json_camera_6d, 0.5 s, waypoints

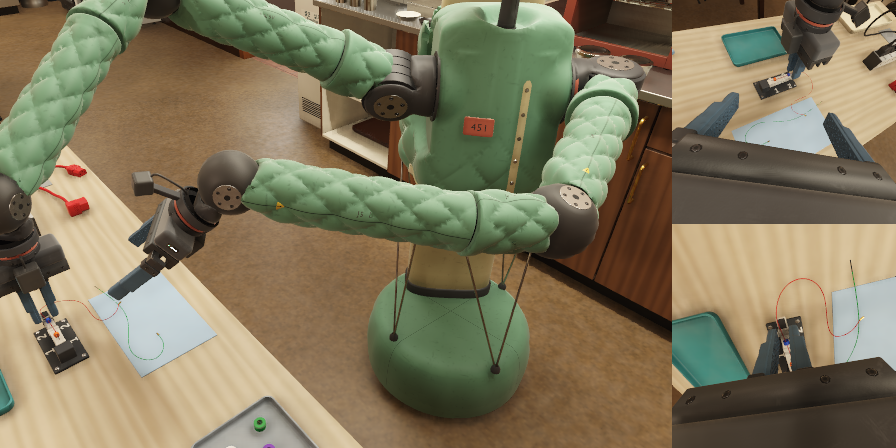R -470 140 836, 0 81 58, 76 -38 53, 14. L -305 57 768, -78 54 30, -9 -58 81, 110. Camera 644, 0 -81 -58
{"right": {"position": [-0.470, 0.140, 0.836], "rotation": [-0.651, -0.443, 0.616, 0.759, -0.378, 0.530], "gripper": 0.014}, "left": {"position": [-0.305, 0.057, 0.768], "rotation": [-0.617, -0.606, -0.502, -0.088, -0.581, 0.809], "gripper": 0.110}}

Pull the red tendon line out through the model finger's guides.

{"right": {"position": [-0.454, 0.144, 0.816], "rotation": [-0.651, -0.444, 0.616, 0.759, -0.377, 0.530], "gripper": 0.014}, "left": {"position": [-0.306, 0.057, 0.768], "rotation": [-0.618, -0.606, -0.501, -0.088, -0.580, 0.810], "gripper": 0.110}}
